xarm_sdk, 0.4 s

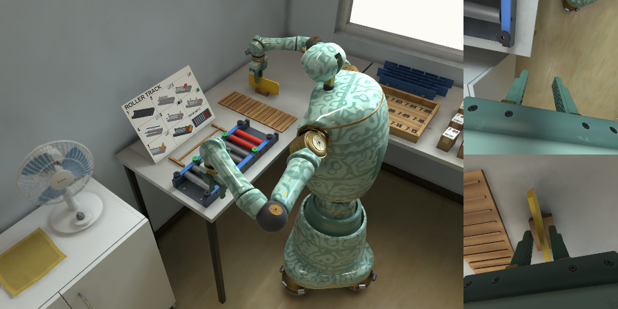R 587 -443 878, 0 -1 -100, -17 -99 1, 28. L 360 439 974, 1 0 -100, -97 25 -1, 41. Base. Camera -135 1190 1998, 36 -63 -69, -89 -45 -5
right.set_servo_cartesian([587.3, -443.3, 877.6, 179.2, -0.1, -9.7])
right.set_gripper_position(215)
left.set_servo_cartesian([360.2, 439.2, 973.6, -179.5, 0.0, -104.7])
left.set_gripper_position(319)
base.move(0.0, 0.0, 0.0)

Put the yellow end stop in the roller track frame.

right.set_servo_cartesian([587.9, -443.4, 872.4, 179.3, -0.2, -9.7])
left.set_servo_cartesian([360.2, 439.4, 973.5, -179.5, 0.0, -104.7])
base.move(0.0, 0.1, 0.0)
